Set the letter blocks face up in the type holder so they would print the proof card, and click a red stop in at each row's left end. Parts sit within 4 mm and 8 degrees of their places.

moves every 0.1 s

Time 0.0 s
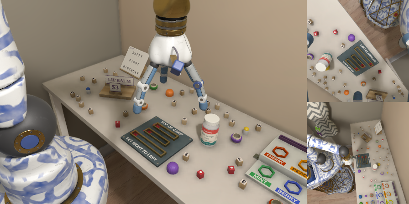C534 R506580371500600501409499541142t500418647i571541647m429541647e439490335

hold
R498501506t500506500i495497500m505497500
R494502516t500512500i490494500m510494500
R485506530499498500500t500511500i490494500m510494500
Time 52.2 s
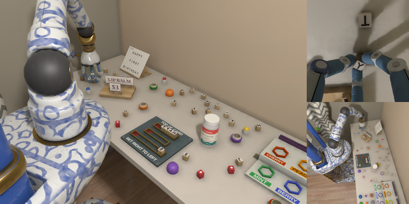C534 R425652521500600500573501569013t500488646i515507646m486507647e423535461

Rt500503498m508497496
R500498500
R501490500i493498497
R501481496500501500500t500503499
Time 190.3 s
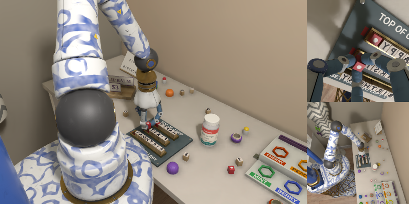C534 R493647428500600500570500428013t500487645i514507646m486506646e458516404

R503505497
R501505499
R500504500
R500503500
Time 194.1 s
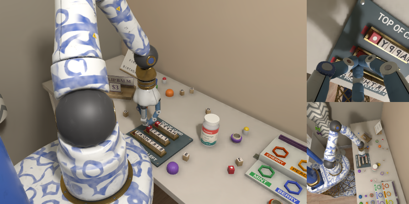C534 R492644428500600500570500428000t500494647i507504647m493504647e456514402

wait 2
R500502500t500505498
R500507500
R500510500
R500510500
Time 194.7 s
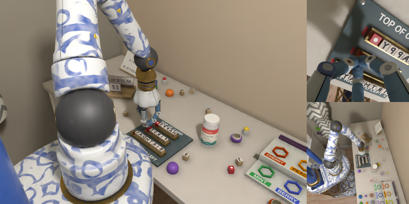C534 R492646428500600500570500428000t500493647i506504647m493504647e457515404

R500511499
R500513499t500505497i495498497m505498498
R500512500i495498498
R499511500
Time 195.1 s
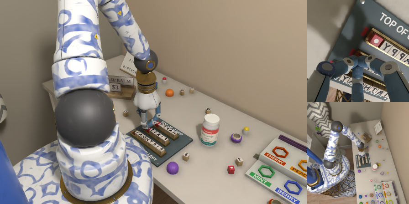C534 R493648428500600500570500428000t500493647i506503646m493503646e458516405

hold
Rt500505498
Rt500504498i496499499m505499499
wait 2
R500501501t500502498i497500499m503500499
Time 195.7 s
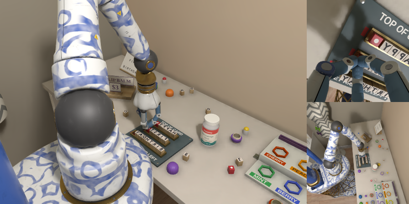C534 R493648428500600500570500428000t500493647i506503646m494503646e458516405

R502491499t500495499i504504500m496504500
R517480489500503500500t500487500i511507501m490507501
R533475477500507500500t500485500i513508500m488508500
R545481469500513500500i510506501m490506501
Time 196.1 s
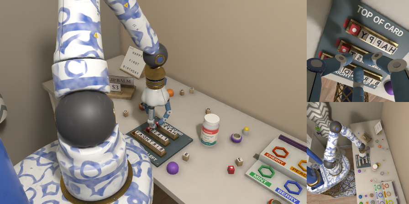C534 R502640422500600500564500423023t500480646i516510646m484510646e461511400

R551490465500518500500t500495500m495503500
R553495463500520500500t500499500m498500500e531501502
R553498462499520500500
R552500463499519500500t500501500i500499500
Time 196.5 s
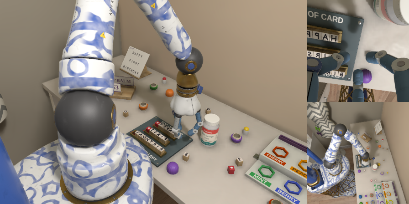C534 R525638406499600501539501408029t500477646i519512647m481511646e475511399

R552502463499520499500
R552505463499520499500t500501500i499499500
R550507464500519500500
R544510468500515500500
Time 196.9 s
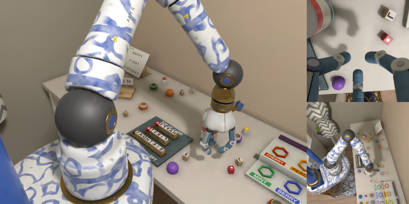C534 R544640392499600501514501401028t500478646i519511647m481511646e492516400

R536511474500510499500
R523509484500505499500
R512506492500502499500
R504503497
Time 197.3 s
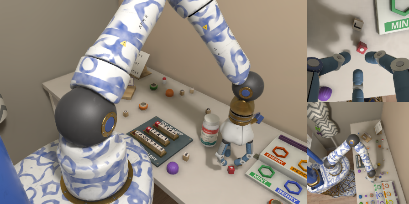C534 R556644384500600501504501400027t500478646i518511647m481511646e503522400

R501501499
hold
hold
R502502501t500498500i502501500m499501500
R505505502
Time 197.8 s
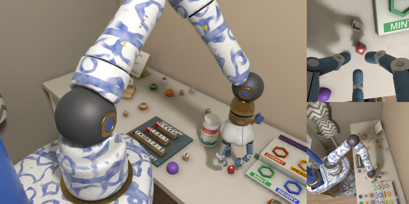C534 R556644384500600501504501400028t500478646i519511647m481511646e504522400

R506509502
R504512501
R502515500
R501516500
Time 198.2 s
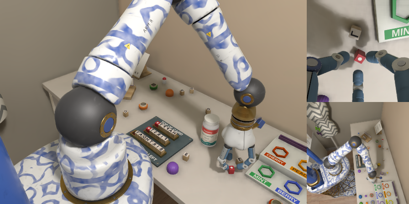C534 R558649384500600500504500400031t500476646i520512647m480512646e508526401

R500513501e505510505
R500508500e503508504
R500504500e502503501
hold
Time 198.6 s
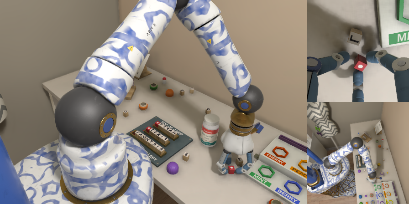C534 R558653385500600500504500400031t500476646i520512647m480512646e509529402

hold
R500498500t500502500i497498500m502498500
R501497500t500508500i492495500m507496500
Rt500512500i489494500m510494500
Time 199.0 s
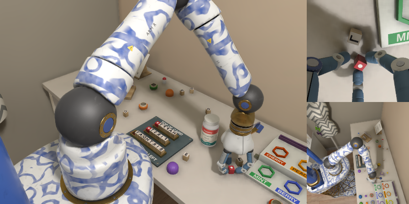C534 R558653385500600500504500400026t500479647i518510647m482511647e509529402

Rt500509500i495497500m507496500
Rt500502498i495497497m504498497
Rt500500498i493497496m506497496
Ri493497496
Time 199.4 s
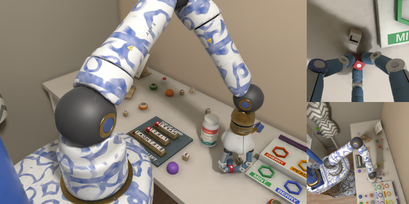C534 R559653385500600500504500400015t500486646i514507647m485507647e509529402

hold
Rm506499497
R500498500
R500490500i494499497
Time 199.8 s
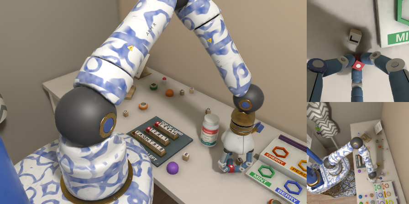C534 R559652385500600500504500400014t500486645i514506646m485506646e509528402

R497482502
R482477509500497500500
R465477518500494500500m506499498
R453481524499490500500
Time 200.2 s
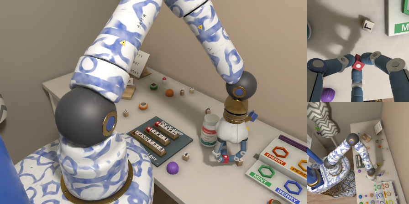C534 R551644389501600501509501400014t500486645i514506646m486506645e499520401

R448487527499486501500
R446492528500483501500
R446495528500483500500
R445496528500484500500
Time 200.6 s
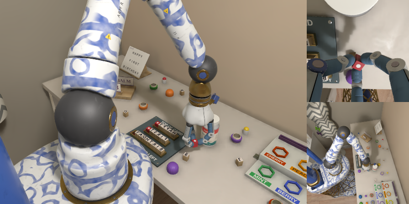C534 R528640400501600500531500405014t500486645i514506646m485506646e480511399

R445498529500483501500
R445499529500483501500
R445501528500484501500
R446502528500484501500t500501499e464500496
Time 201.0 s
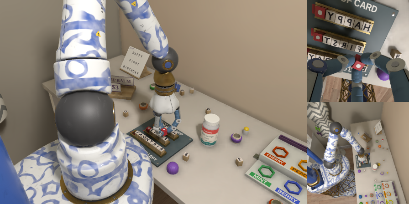C534 R504639413501600500554500416014t500486645i514506646m485506646e464508396

R447504527500484501500e466503498
R453506523501488501500
R463507519501493501500
R476507512500496501500
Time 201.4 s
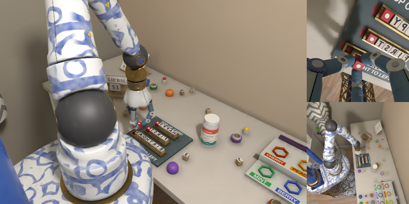C534 R484642422500600500568500427014t500486644i514506646m485506646e451510396

R487505507
R495502503
hold
hold
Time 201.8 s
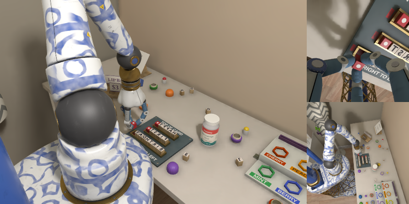C534 R480643424500600500569500428014t500486644i514506646m485506646e450511397

hold
hold
R501507500
R502513499
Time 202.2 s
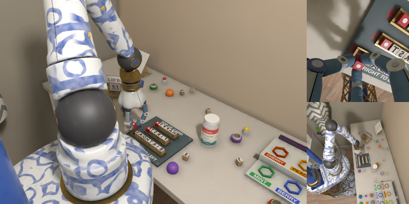C534 R480645424500600500569500428014t500486644i514506646m485506646e450511398

R504512498
R504508497
R502505497
R500505498
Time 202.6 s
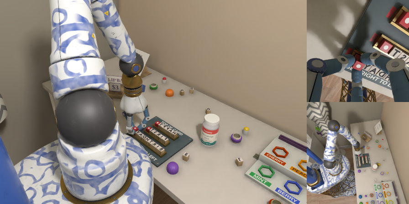C534 R481648423500600500569500428014t500486644i514506646m485506646e453513401

R500504500
R500504501i494500498
Rm507499497
R500501500
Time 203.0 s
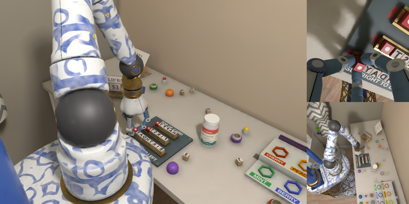C534 R481650423500600500569500428014t500486644i513506646m486506646e454514402

Ri494498497m506498497
hold
Rm506499498
Rt500498501i497500499m504500499
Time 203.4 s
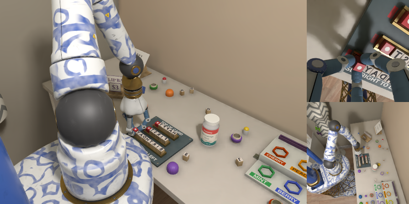C534 R481650423500600500569500428014t500486644i513506645m485506645e454514402

Rt500495501i502503500m499503500
Rt500493502i505505501m497504501
Rt500494502m496504501
Ri504504501m497503501
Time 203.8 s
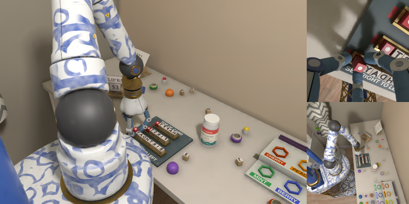C534 R481650423500600500569500428025t500480646i518510646m482510646e454514402

R500499500i502501501
R500495500
R500491500
R499488501i499500500
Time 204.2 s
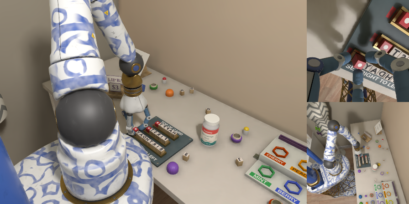C534 R481647424500600500569500428027t500479647i519511647m481511647e453513401

R498488502
R497492502
R498496502
hold
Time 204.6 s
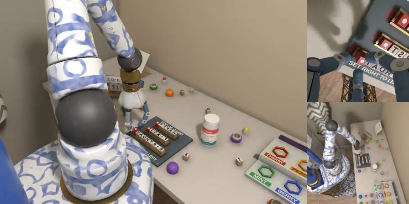C534 R480644424499600500569500428027t500479647i518511647m481511647e451511398

hold
R500500500
hold
Rt500503500i497498500m502499500
Rt500505500i495497500m504498500
Rt500505500i495497500
Rt500506500i495497500m504497500
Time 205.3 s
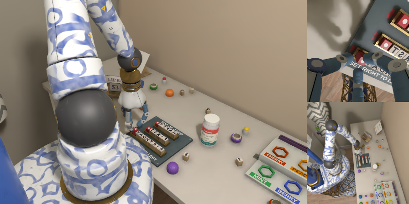C534 R480644424500600500569500428019t500483647i515509647m484509647e450512398

Rt500505500i495497500m504497500
Rt500505500i495497500m504497500
Rt500505500i495497500m505498500
Rt500505500i495496499m505498500
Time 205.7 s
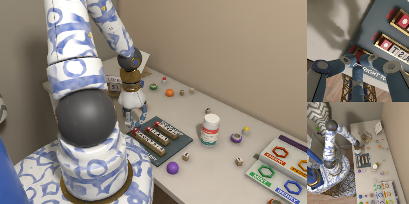C534 R480644424500600500569500428007t500489647i509506647m488506647e450512398

Rt500506500i494496499m505498500
Rt500505500m505497500
Rm505497500
Rt500504498i495497498m504497498
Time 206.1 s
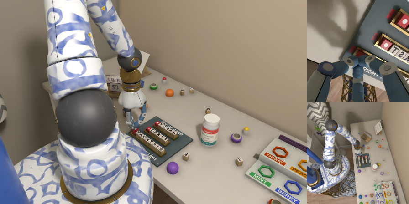C534 R480644424500600500569500428000t500493648i507504648m492505648e450512398

Rt500506497i493495496m506496496
Ri493496496
R500501500t500506497i493495496
R500505500
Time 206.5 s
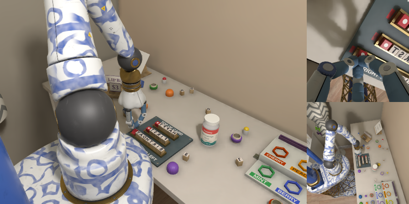C534 R480644424500600500569500428000t500493648i506504648m493504647e451512398

R500509500
R500510500
R499509499i493496496
R498510498t500507497i490495495m507496496
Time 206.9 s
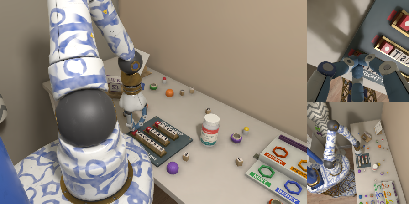C534 R481647425500600500569500428000t500493648i509503648m493503647e452513400

R498511499
R499511500
R501510501t500506497
hold
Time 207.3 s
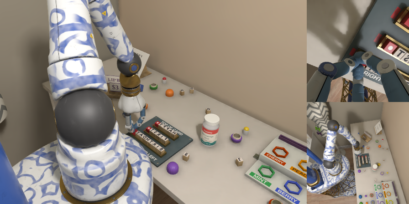C534 R480648424500600500569500428000t500495647i510496647m494504645e452514401

hold
R502506501
R502502502m506496499
hold
hold
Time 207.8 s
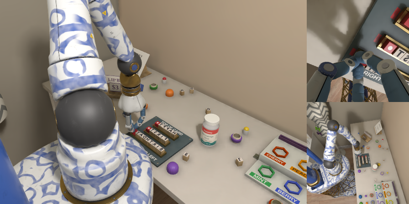C534 R480648424499600500569500428000t500495647i511497648m493504646e452514401

R501503501
R500503502
R500503503
R500503503
R500504503
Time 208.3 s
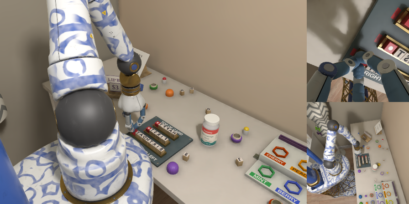C534 R480648424500600499569500428000t500495647i511497648m494505646e451514401

R499504503i487501495
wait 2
R501503503t500504498i488501496m504495498
R501503503501500500500t500503498i489502496
R501504502
